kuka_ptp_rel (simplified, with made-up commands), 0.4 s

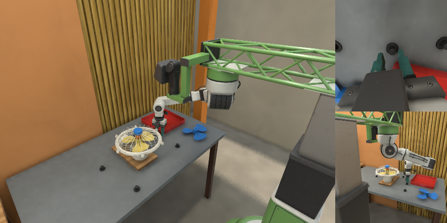R joints 53 70 -103 91 -111 78 108, 783 -19 52, 0 0 -100, 91 40 0, 33. Torso joints 451. Base. Camera -92 765 873, 62 -62 -48, -71 -71 -1

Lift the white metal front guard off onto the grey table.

PTP_REL {A1 -1.30, A2 5.91, A3 6.75, A4 8.40, A5 5.60, A6 7.83, A7 4.90}
GRIP(68.3)
